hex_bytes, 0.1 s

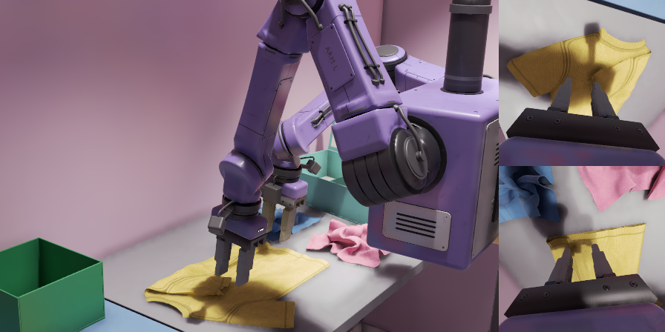R 68 567 1415, -10 99 8, 79 13 -60, 38. L -21 564 1195, -11 99 8, -79 -13 60, 38. Base. Camera 625, 1 29 96, 100 -2 0

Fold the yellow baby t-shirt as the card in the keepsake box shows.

8048087D479B7FF7FB99B8037F87E484E8077FF995800800800
